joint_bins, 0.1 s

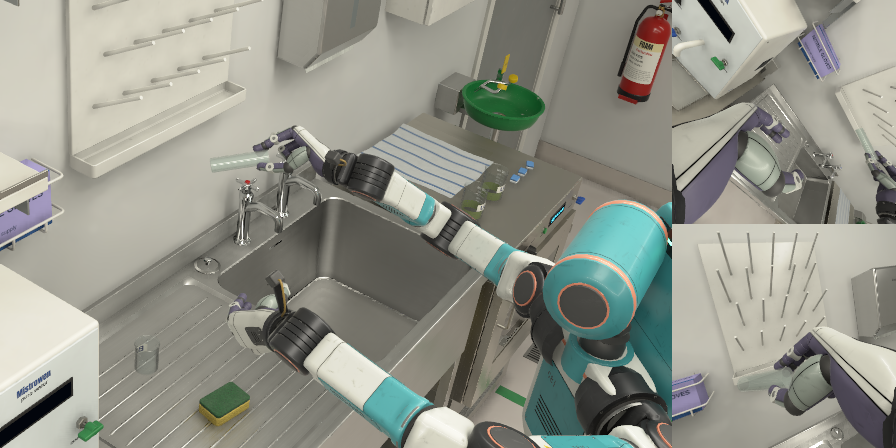R joints 17 71 16 121 14 -82 103, 488 -544 581, 87 -18 -45, 3 -91 42, 20, tips 15 26 122, 24 61 123, 6 61 123, -8 28 65, -17 31 57. L joints 113 21 -104 81 -35 34 -104, 544 -164 549, -36 -92 -17, -78 20 59, 52, tips 15 -14 122, 23 -81 123, 7 -81 123, -9 -31 78, -18 -32 70. Torso joints 606. Camera 814 1018 1511, -25 -79 -55, -97 21 13

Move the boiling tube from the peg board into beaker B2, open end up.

123 118 128 135 122 133 137 15 128 128 128 128 128 128 128 128 128 128 128 128 128 128 128 115 127 133 127 131 119 124 141 128 128 128 128 128 128 128 128 128 128 128 128 128 128 128 129
